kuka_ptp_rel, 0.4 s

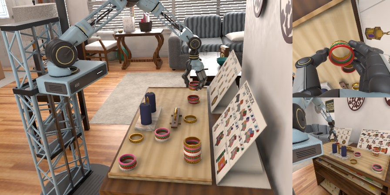R joints -58 56 -23 84 28 44 36, 618 534 86, 1 1 -100, 98 -19 1, 65, tips 0 -47 176, 30 29 178, 0 42 178, -30 32 177. Torso joints 575. Base. Camera 1045 -1046 723, -41 82 -40, 91 41 -7

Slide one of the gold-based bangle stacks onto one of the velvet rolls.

PTP_REL {A1 -1.73, A2 -9.58, A3 -2.68, A4 7.18, A5 -2.23, A6 2.93, A7 -2.02}
GRIP(50.5)
